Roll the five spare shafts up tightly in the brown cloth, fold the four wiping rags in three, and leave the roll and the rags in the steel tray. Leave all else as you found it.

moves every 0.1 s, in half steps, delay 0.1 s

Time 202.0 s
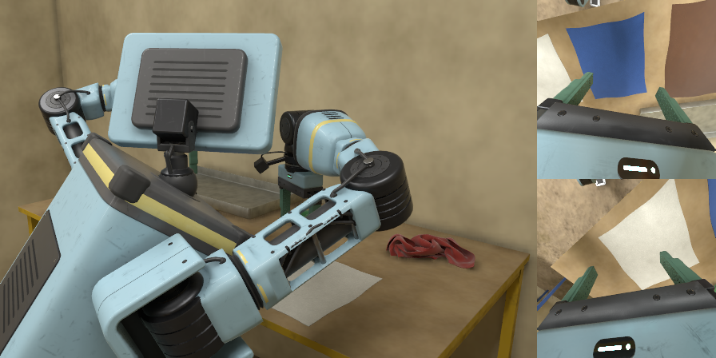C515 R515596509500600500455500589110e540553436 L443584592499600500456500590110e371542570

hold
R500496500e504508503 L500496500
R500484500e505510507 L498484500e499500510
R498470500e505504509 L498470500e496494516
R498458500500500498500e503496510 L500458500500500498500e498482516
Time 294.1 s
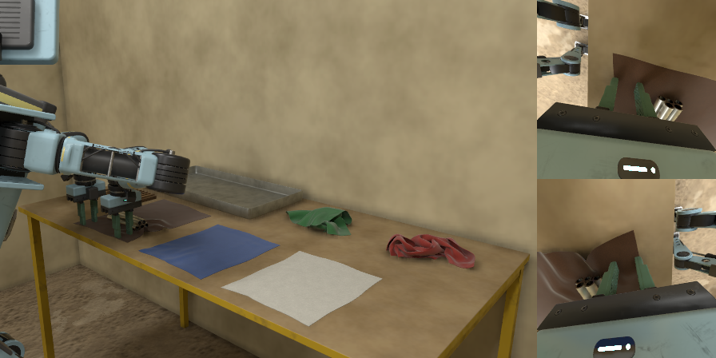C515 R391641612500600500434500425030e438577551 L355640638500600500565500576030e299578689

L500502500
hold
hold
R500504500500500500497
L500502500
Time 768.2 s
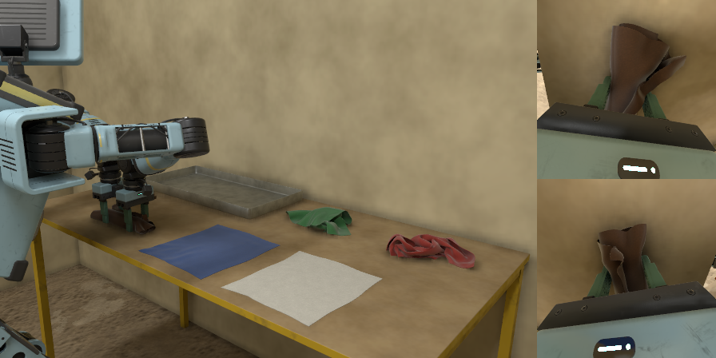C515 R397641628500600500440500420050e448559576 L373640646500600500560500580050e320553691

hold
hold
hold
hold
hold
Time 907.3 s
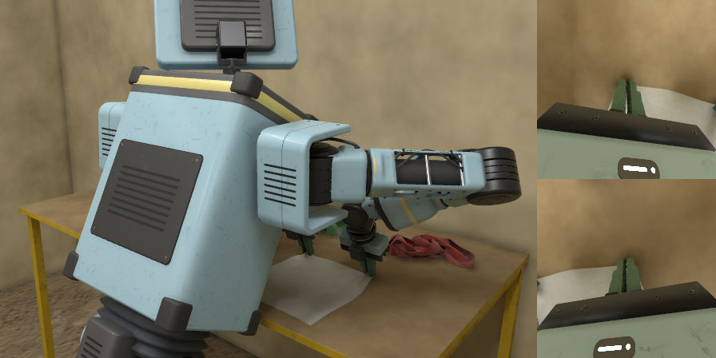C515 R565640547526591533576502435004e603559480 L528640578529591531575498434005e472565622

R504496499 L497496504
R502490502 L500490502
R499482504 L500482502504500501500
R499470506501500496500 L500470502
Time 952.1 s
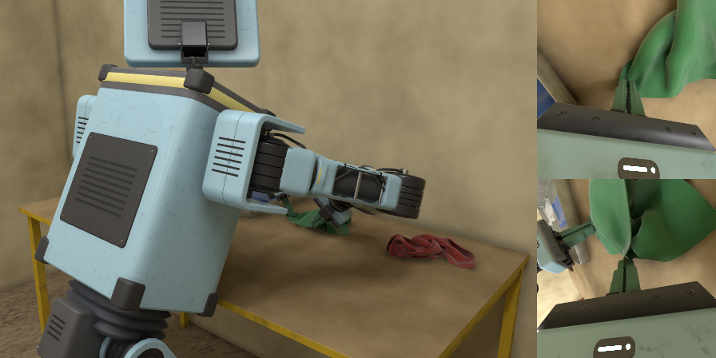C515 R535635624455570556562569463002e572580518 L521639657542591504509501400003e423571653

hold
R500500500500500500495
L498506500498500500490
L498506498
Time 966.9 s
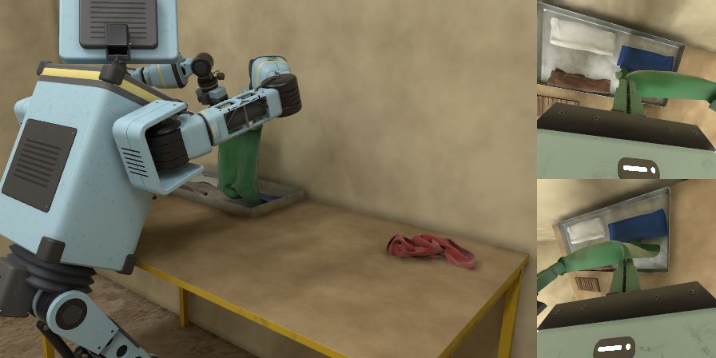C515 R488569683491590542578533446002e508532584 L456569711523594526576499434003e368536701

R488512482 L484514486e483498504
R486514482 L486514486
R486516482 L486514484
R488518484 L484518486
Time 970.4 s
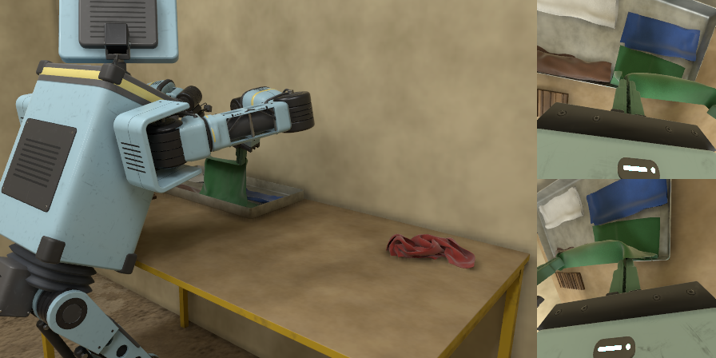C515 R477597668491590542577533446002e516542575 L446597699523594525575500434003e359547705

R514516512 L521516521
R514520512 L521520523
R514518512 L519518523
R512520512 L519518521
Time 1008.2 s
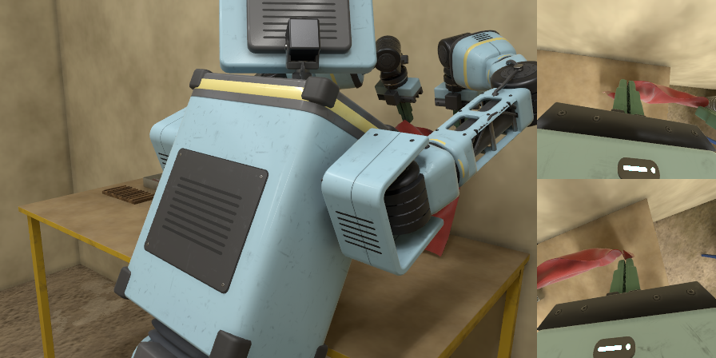C515 R621555567523595521568500427002e613521480 L596550600542582539569500427002e503528600

hold
hold
hold
hold
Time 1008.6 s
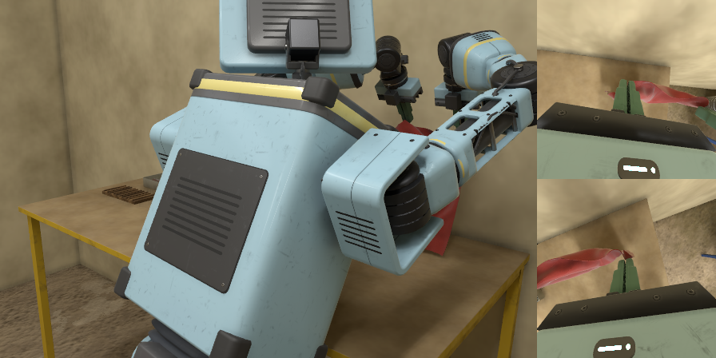C515 R621555567523595521568500427002e613521480 L596550600542582539569500427002e503528600

hold
hold
hold
hold
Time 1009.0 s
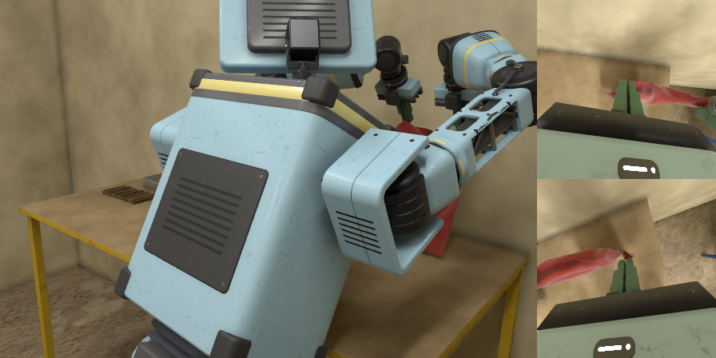C515 R621555567523595521568500427002e613521480 L596550600542582539569500427002e503528600

hold
hold
hold
hold
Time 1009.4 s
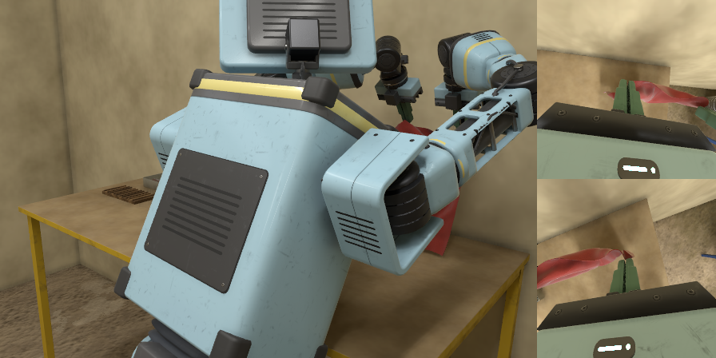C515 R621555567523595521568500427002e613521480 L596550600542582539569500427002e503528600

hold
hold
hold
hold
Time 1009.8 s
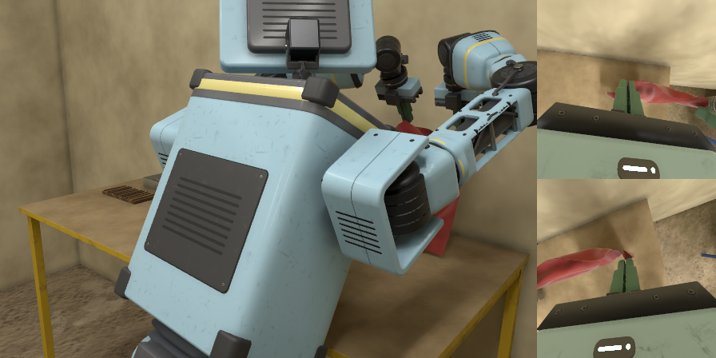C515 R621555567523595521568500427002e613521480 L596550600542582539569500427002e503528600

hold
hold
hold
hold
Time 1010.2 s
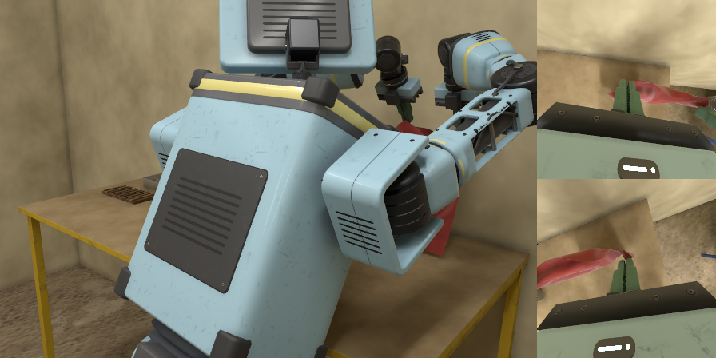C515 R621555567523595521568500427002e613521480 L596550600542582539569500427002e503528600

hold
hold
hold
hold
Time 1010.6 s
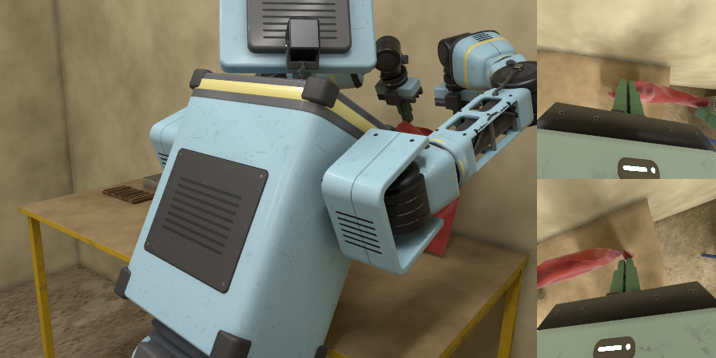C515 R621555567523595521568500427002e613521480 L596550600542582539569500427002e503528600

hold
hold
hold
hold
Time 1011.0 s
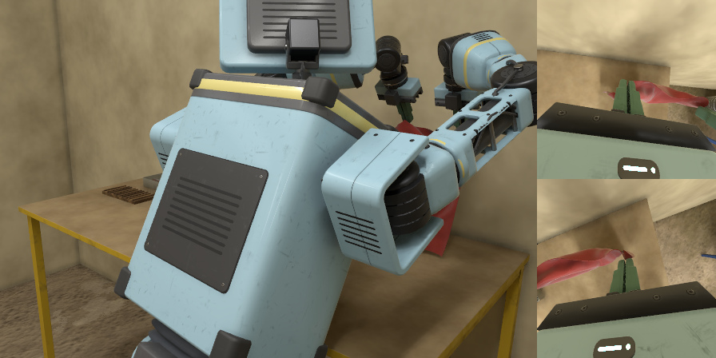C515 R621555567523595521568500427002e613521480 L596550600542582539569500427002e503528600

hold
hold
hold
hold
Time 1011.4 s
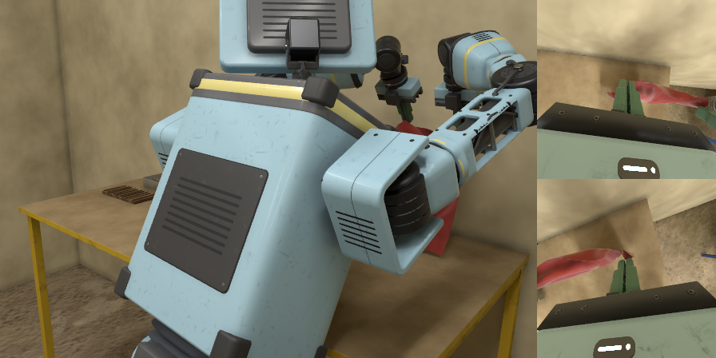C515 R621555567523595521568500427002e613521480 L596550600542582539569500427002e503528600

hold
hold
hold
hold
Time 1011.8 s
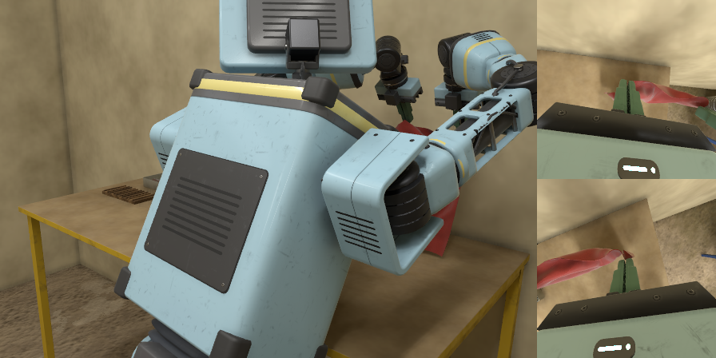C515 R621555567523595521568500427002e613521480 L596550600542582539569500427002e503528600

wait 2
R502500498 L498500502
R505500497 L495500503
R507498495 L495500505
R507498495 L493500507
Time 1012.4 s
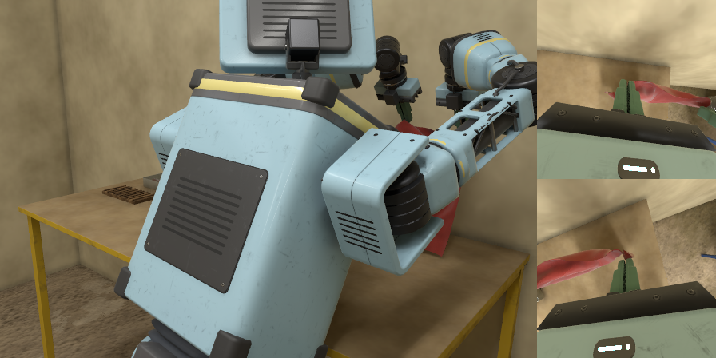C515 R622554567523595521568500427002e613521480 L596550601542582539569500427002e503528600

R507500495 L493500507
R505500497
hold
L500500502
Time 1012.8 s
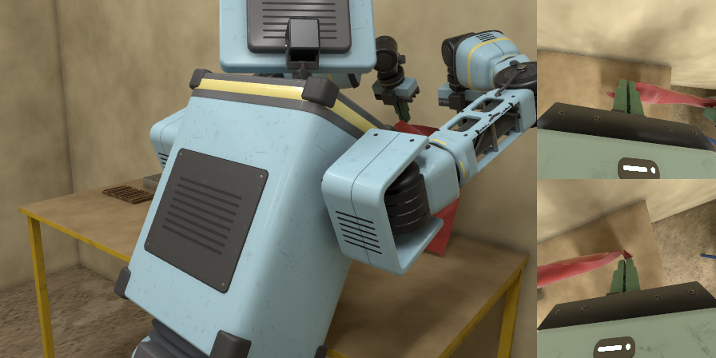C515 R623554566523595521568500427002e614521479 L595550602542582539569500427002e501528601

hold
hold
hold
hold
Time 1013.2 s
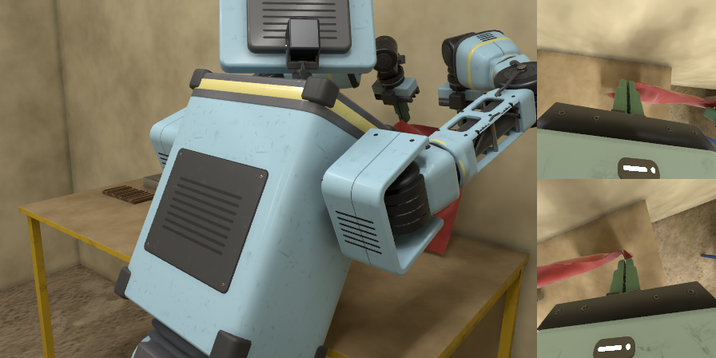C515 R623554566523595521568500427002e614521479 L595550602542582539569500427002e501528601

hold
hold
hold
hold
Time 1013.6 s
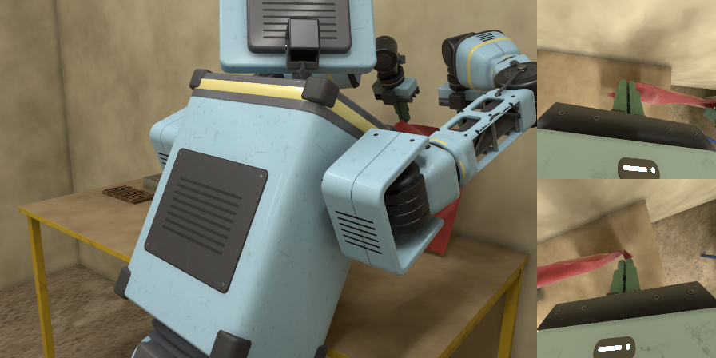C515 R623554566523595521568500427002e614521479 L595550602542582539569500427002e501528601

R500498498 L498498498
R498494498 L496494497
R497488493502500498500 L494490497
R497482493 L492488497
R497480492 L492486497
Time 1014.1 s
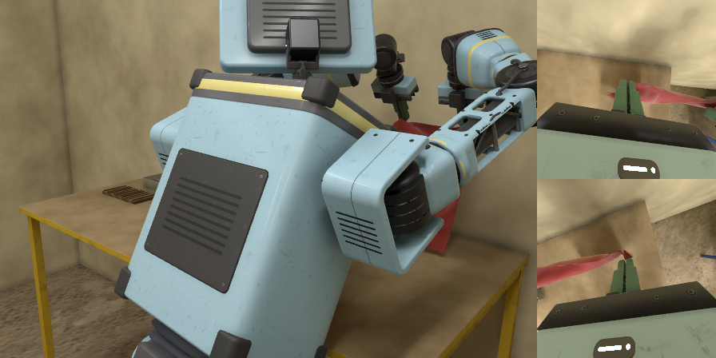C515 R622553565523595522568500427002e614520478 L594549602542582539569500427002e501528601

R495480491 L492486497
R495480491502500498500 L490486497
R495480491 L490486497
R495482491 L490486497e492488499
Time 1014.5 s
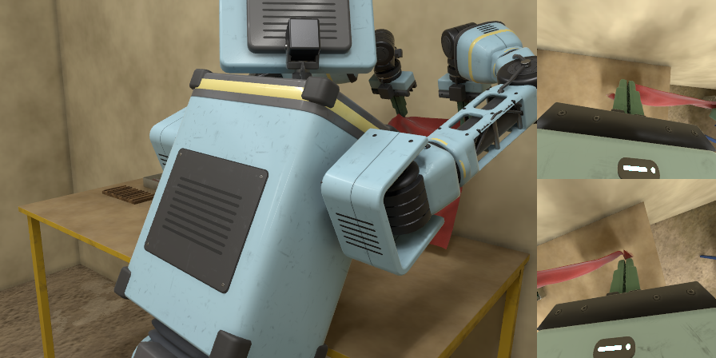C515 R622548563524594523568500427002e614519477 L592546601542582539569500427002e500527601

R497482492500500498500 L492486497e492484497
R499486494 L494490497e494492499
R499492496 L494496499
hold
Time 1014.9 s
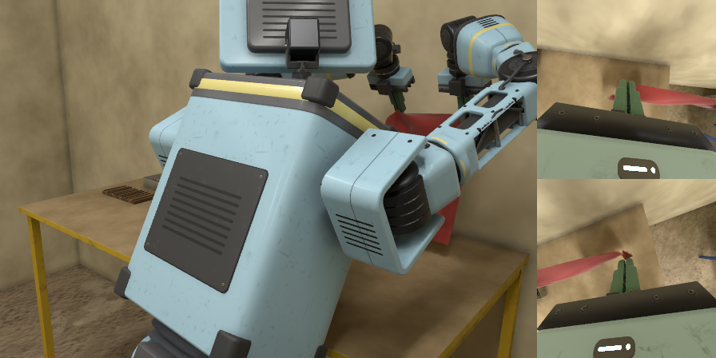C515 R621545562525594523568500427002e613517475 L591543600542582539569500427002e499524601

hold
L500498500
hold
hold
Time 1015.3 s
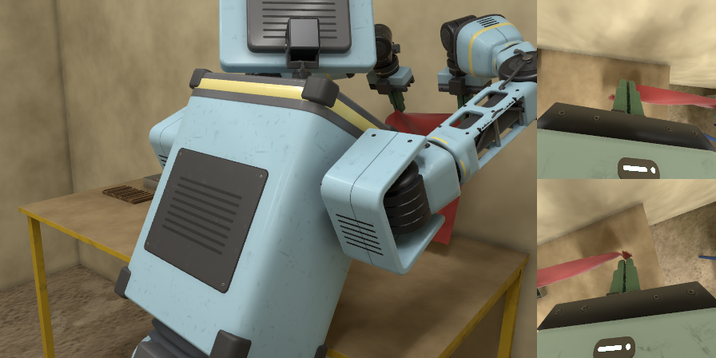C515 R621545562525594523568500427002e613517475 L590543600542582539569500427002e498524601

hold
hold
hold
hold
B500502500
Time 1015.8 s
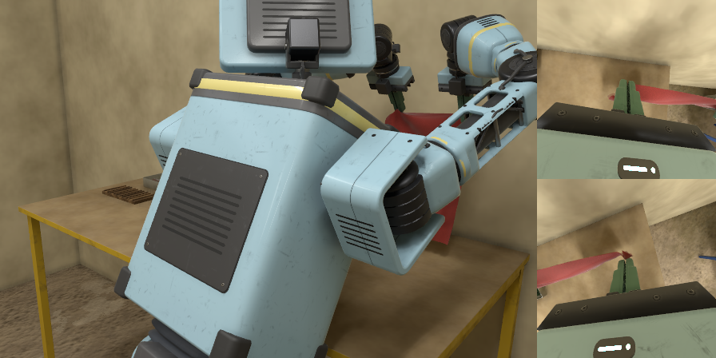C515 R621545562525594523568500427002e613517475 L590543600542582539569500427002e498524601

B500503500
B500505500
B499506501
B499508501
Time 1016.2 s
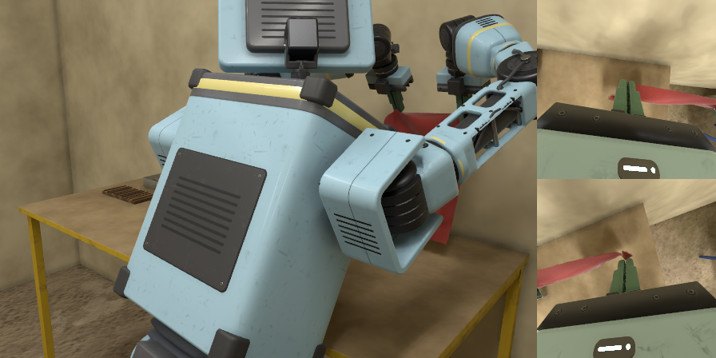C515 R620545562525594523568500427002e612517476 L590543601542582539569500427002e498524602

B499510501
B500512500
B500513501
B499515501
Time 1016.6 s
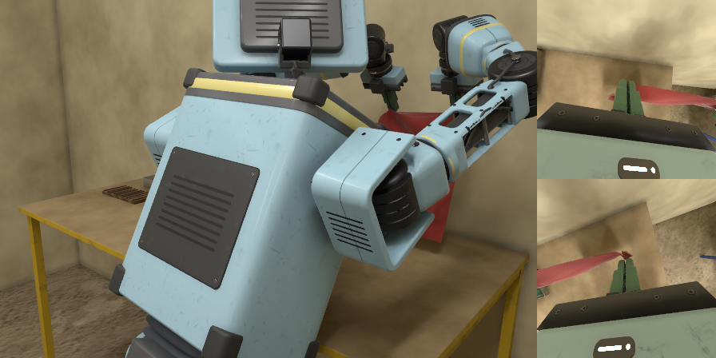C515 R617545565525594523568500427002e609517479 L586543604542582539569500427002e494524605

B498517501
B499518501
L498500502 B499519501
B499521501
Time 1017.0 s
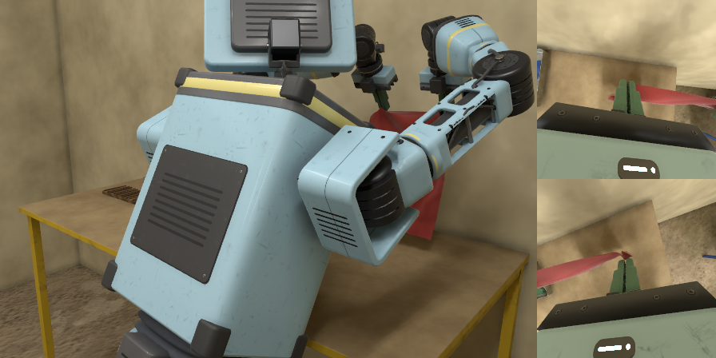C515 R611545571525594523569500427002e604517484 L580543609542582539569500428002e489524609

B498522502
B498524502
B498525502
B499527501
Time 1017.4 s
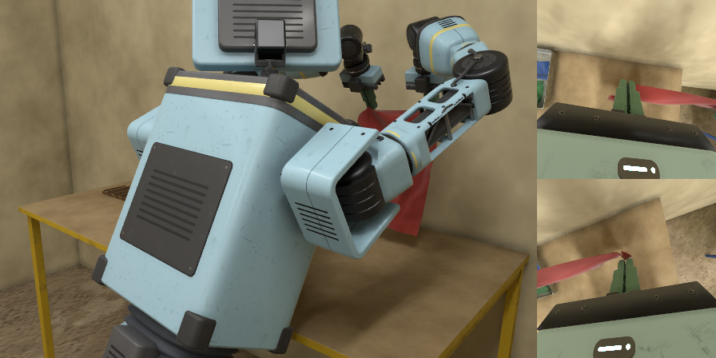C515 R604545578525594523569500428002e597517491 L573543616541582540569500428002e481524616

B499528502
B498529502
B498530502
B498531502
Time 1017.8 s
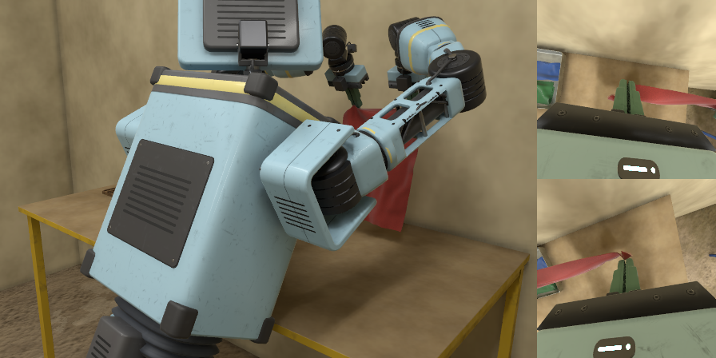C515 R595545587524594523569500428002e588517500 L564543625541582540570500428002e472524624

B498533502
B498534502
B498534502
B497535502
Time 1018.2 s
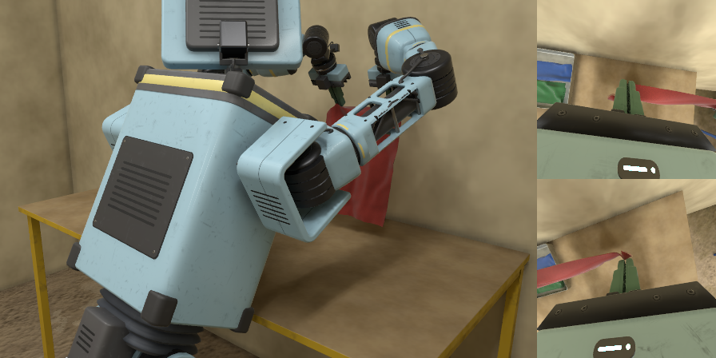C515 R584545597524594524570500428002e578517510 L553543635541582540570500429002e461524634

B497537502
B497538503
B498538503
B498538503
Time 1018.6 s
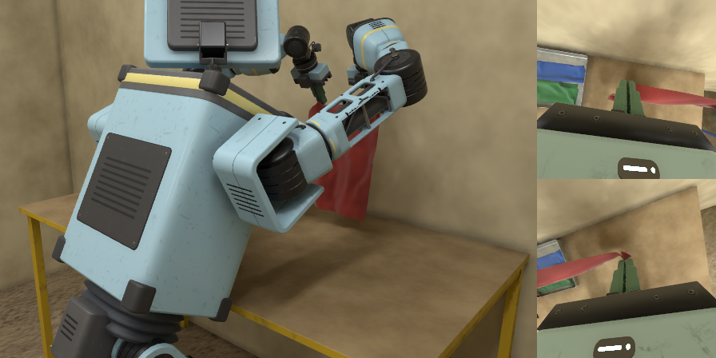C515 R571545608524594524570500429002e566517521 L540543646541582540571500429002e448524644

B498539502
B497539502
B497540502
B497541503
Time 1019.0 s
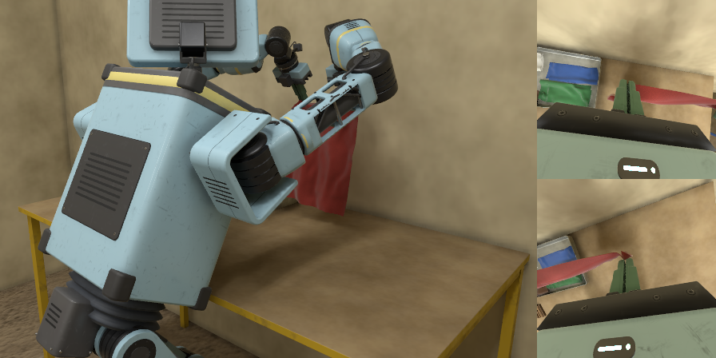C515 R558545620524594524571500429002e554517534 L527543658540582541571500430002e434524655

B497541503
B497541503
B498541503
B498542503
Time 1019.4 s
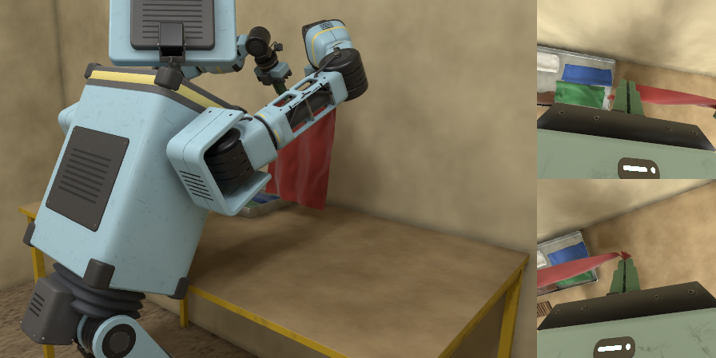C515 R544545633524594524572500430002e540517546 L512543670540582541572500430002e420524667

B497542502
B497541502
B497541503
B497541503
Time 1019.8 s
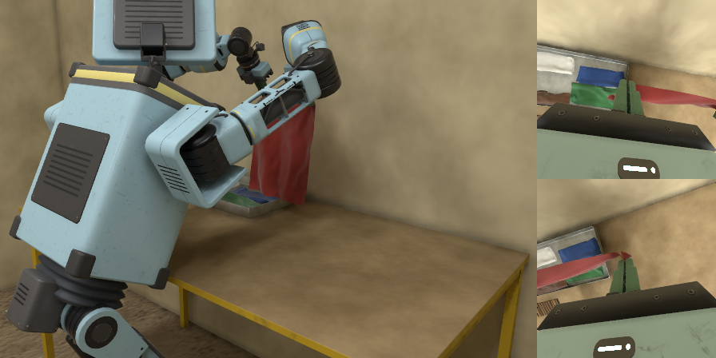C515 R529545646524594524572500431002e526517559 L497543683540582541572500431002e405524679

B497541503
B498541503
B498540502
B498540502
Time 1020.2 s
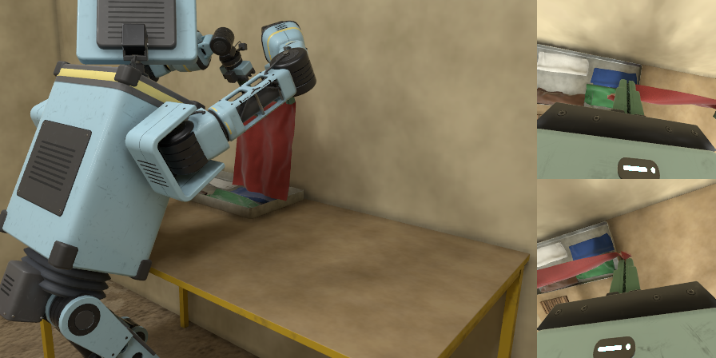C515 R513545660523594524573500431002e510517574 L481543696539582542573500432002e387524693

B497539503
B497539503
B497538502
B498537502
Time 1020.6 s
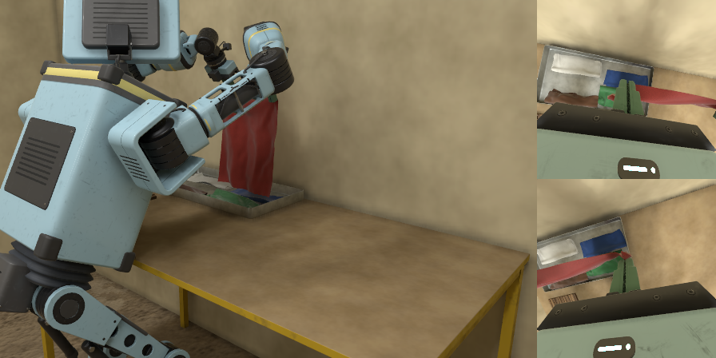C515 R501545670523594525573500432002e500517583 L468543706539582542573500432002e376524701

B498536502
B498536503
B497535503
B498534502
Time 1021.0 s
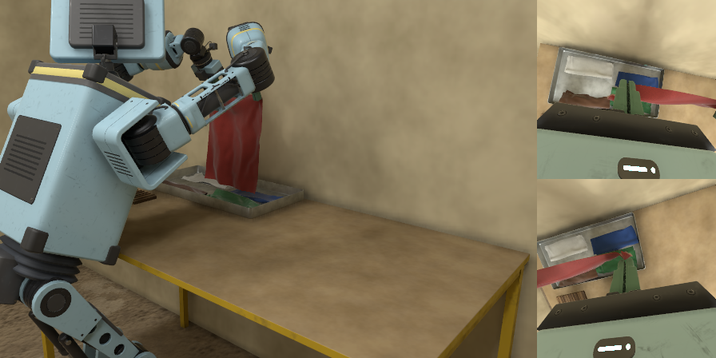C515 R489545681523594525574500432002e487517594 L455543717539582542574500433002e363524711

B498533502
R504500499502500500500 B498532502
B498530502
B498529502
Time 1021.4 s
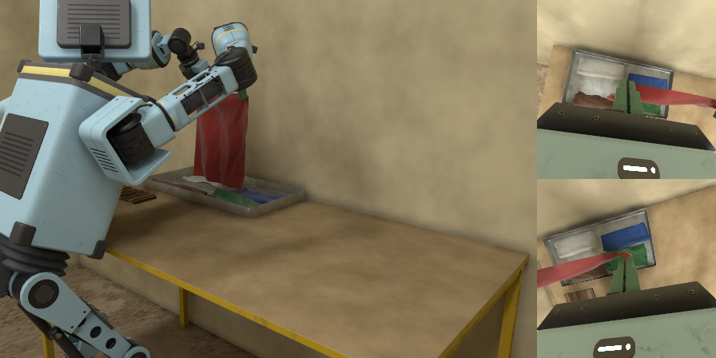C515 R477545691523594525574500433002e476517604 L443543727538582542574500433002e351524720

B498528502
B498527501
B498526501
B499524502
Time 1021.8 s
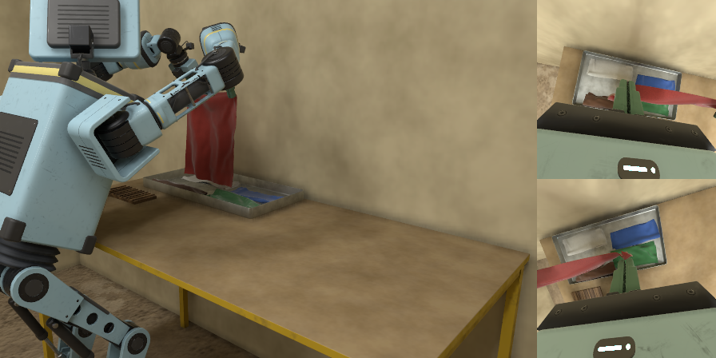C515 R466545699523594526574500433002e467517612 L433543735538582543575500433002e341524727

B499523502
B499521501
B498520501
B499518501
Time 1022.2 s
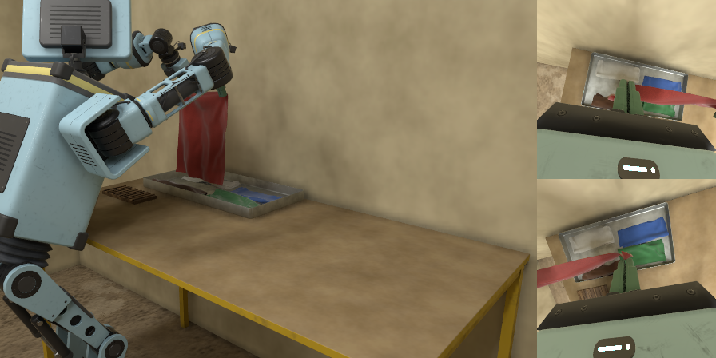C515 R458545706523594526575500434002e459517618 L424543741538582543575500434002e333524734

B499517501
B499515501
B499513501
B499512501
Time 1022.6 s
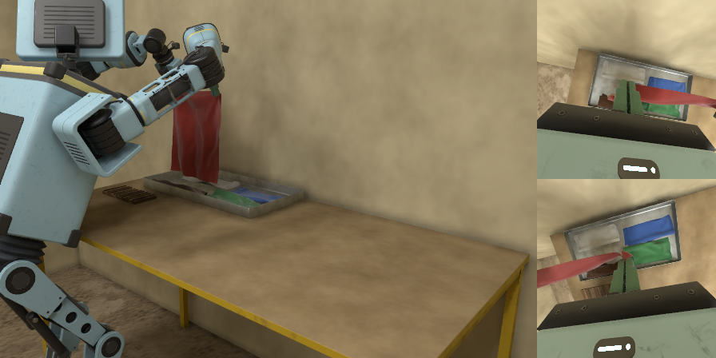C515 R452545711522594526575500434002e453517623 L418543746538582543575500434002e326524738

B499511501
B500509501
B500507500
B500505500
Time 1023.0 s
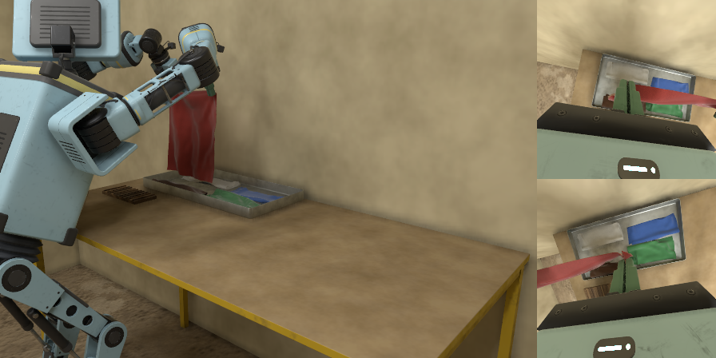C515 R448545714522594526575500434002e449517626 L414543749538582543575500434002e322524741

B499503500
hold
hold
hold
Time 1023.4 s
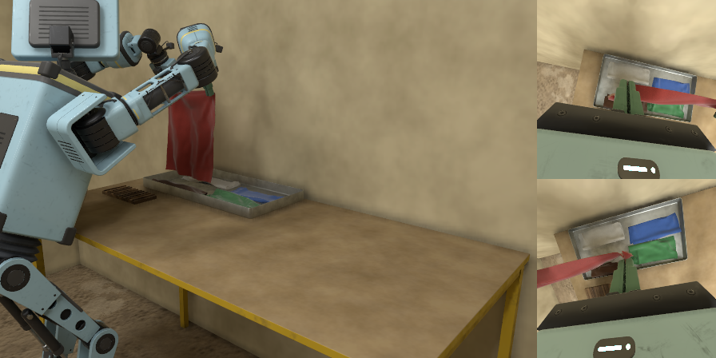C515 R447545715522594526575500434002e448517627 L413543750538582543575500434002e321524742

hold
R500500500
hold
hold
